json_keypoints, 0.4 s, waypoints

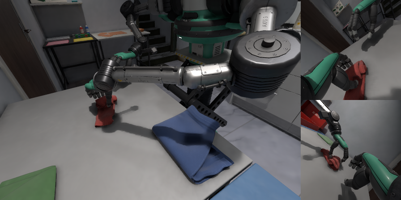R 422 -89 225, 54 22 -82, 76 31 58, 41, tips 14 19 124, 21 74 125, 4 74 125, -13 75 122, -27 77 110. L 514 11 181, 6 -25 -97, -20 95 -26, 53, tips 15 -13 124, 21 -81 125, 4 -80 125, -12 -81 122, -28 -82 110. Base. Camera 540 515 487, -34 -75 -57, -89 45 -5
{"right": {"points": [358.1, -114.9, 323.4, 399.4, -97.8, 208.0, 445.2, -79.3, 243.0], "thumb": [14.5, 18.7, 124.5], "index": [20.8, 74.2, 125.3], "middle": [4.0, 74.3, 125.4], "ring": [-12.7, 75.0, 121.8], "little": [-27.2, 76.6, 109.6]}, "left": {"points": [507.0, 40.5, 297.3, 506.9, 45.0, 172.0, 521.5, -23.7, 190.6], "thumb": [15.2, -12.9, 124.4], "index": [21.1, -80.6, 125.4], "middle": [3.8, -80.5, 125.4], "ring": [-12.3, -80.6, 121.8], "little": [-27.9, -82.4, 109.6]}, "base": [0.0, 0.0, 0.000]}

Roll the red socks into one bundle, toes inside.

{"right": {"points": [358.0, -114.8, 323.4, 399.2, -97.8, 208.0, 445.1, -79.1, 243.1], "thumb": [14.7, 19.0, 124.4], "index": [20.8, 74.2, 125.2], "middle": [4.0, 74.9, 125.4], "ring": [-12.9, 75.1, 121.8], "little": [-27.1, 76.7, 109.6]}, "left": {"points": [509.9, 45.4, 315.3, 509.9, 49.7, 190.1, 521.4, -19.3, 208.6], "thumb": [15.0, -13.2, 124.4], "index": [21.1, -81.2, 125.2], "middle": [3.8, -80.6, 125.7], "ring": [-12.1, -80.6, 121.7], "little": [-27.9, -82.6, 109.6]}}
